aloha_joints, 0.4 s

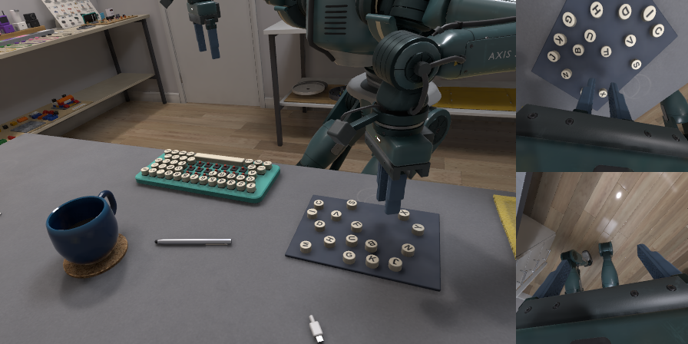R joints 108 46 -88 116 -72 98 -109, 382 -166 186, 0 0 -100, 0 -100 0, 110. L joints 114 99 -114 114 87 -91 -5, 320 472 53, 0 0 -100, -36 -93 0, 23. Torso joints 251. Base. Camera 647 794 385, -30 -80 -52, -91 41 -10
[1.985, 1.726, -1.986, 1.997, 1.515, -1.587, -0.081, 0.21, 1.880, 0.811, -1.532, 2.021, -1.262, 1.711, -1.904, 1.00, 0.251, 0.000, 0.000, 0.000]

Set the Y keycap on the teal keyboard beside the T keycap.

[2.034, 1.845, -2.025, 1.965, 1.453, -1.611, -0.146, 0.21, 1.880, 0.811, -1.533, 2.021, -1.262, 1.711, -1.904, 1.00, 0.251, 0.000, 0.000, 0.000]
